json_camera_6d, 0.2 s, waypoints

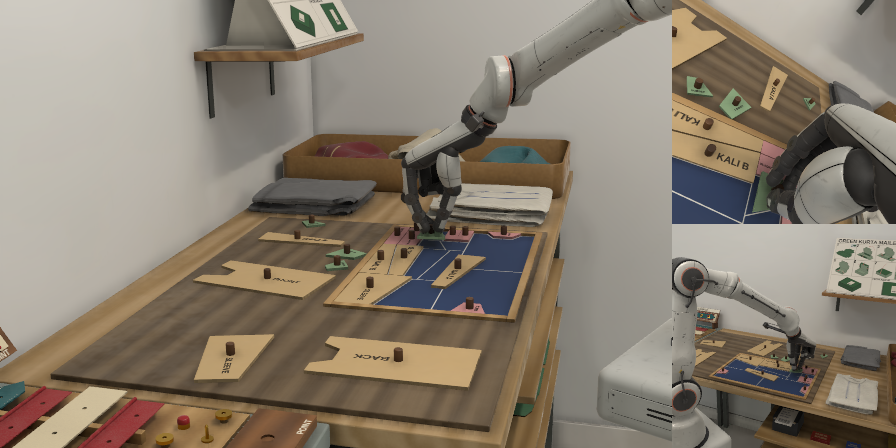R 177 -5 1646, 4 96 27, -86 -11 50, 2, tips 22 54 177, 33 77 178, 9 79 178, -14 57 90, -31 57 81. Base. Camera 503, -3 -96 -27
{"arm": {"position": [0.177, -0.005, 1.646], "rotation": [-0.510, 0.251, -0.823, -0.860, -0.107, 0.500], "gripper": 0.002, "thumb": [0.022, 0.054, 0.177], "index": [0.033, 0.077, 0.178], "middle": [0.009, 0.079, 0.178], "ring": [-0.014, 0.057, 0.090], "little": [-0.031, 0.057, 0.081]}, "base": [0.000, 0.000, 0.000]}

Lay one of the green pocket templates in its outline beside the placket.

{"arm": {"position": [0.177, 0.004, 1.649], "rotation": [-0.500, 0.254, -0.828, -0.865, -0.107, 0.489], "gripper": 0.000, "thumb": [0.022, 0.057, 0.176], "index": [0.034, 0.076, 0.178], "middle": [0.009, 0.078, 0.178], "ring": [-0.014, 0.058, 0.090], "little": [-0.030, 0.057, 0.080]}, "base": [0.000, 0.000, 0.000]}
